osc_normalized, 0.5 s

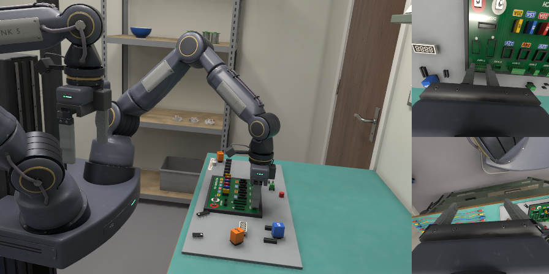R 219 -261 282, 0 0 -100, 0 100 0, 110. L 533 109 42, 0 0 -100, -10 99 0, 24. Base. Camera 571 -862 526, -19 93 -30, 97 22 7

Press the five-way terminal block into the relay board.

[0.001, 0.001, 0.000, 0.000, 0.000, 0.000, -1.00, -0.007, -0.006, 0.013, -0.001, 0.003, -0.001, 0.29, 0.000, 0.000, 0.000]
